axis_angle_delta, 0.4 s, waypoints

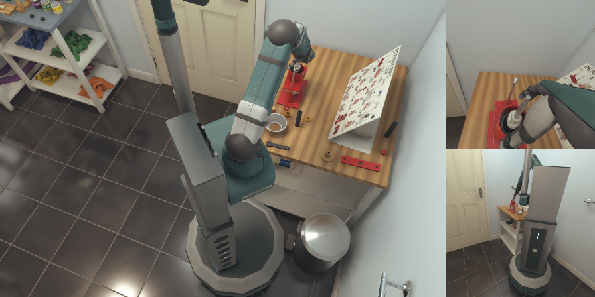R 525 412 965, -17 32 -93, 98 17 -12, 85, tips 16 -3 125, 23 97 126, 6 97 125. Base. Camera -174 -508 2125, 16 49 -86, 92 -40 -6

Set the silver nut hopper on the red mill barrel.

position: 0.0 0.0 2.3; rotation: 0.10 0.79 0.60 0.2; gripper: 8.5; thumb: 0.1 -0.1 0.0; index: 0.0 0.0 0.0; middle: 0.0 0.0 0.0
base: 0.0 0.0 0.0
